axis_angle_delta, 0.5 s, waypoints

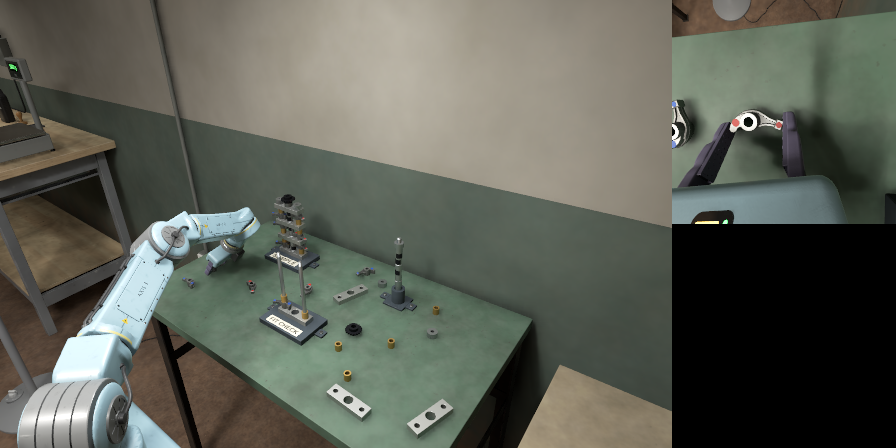R 650 469 19, -8 58 -81, 99 14 1, 58. Base. Camera -26 -592 767, 67 58 -47, 63 -77 -5

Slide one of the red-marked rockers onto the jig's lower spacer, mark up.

position: -1.4 -1.6 3.6; rotation: 0.02 -0.02 -1.00 2.7; gripper: 4.9
base: 0.0 0.0 0.0
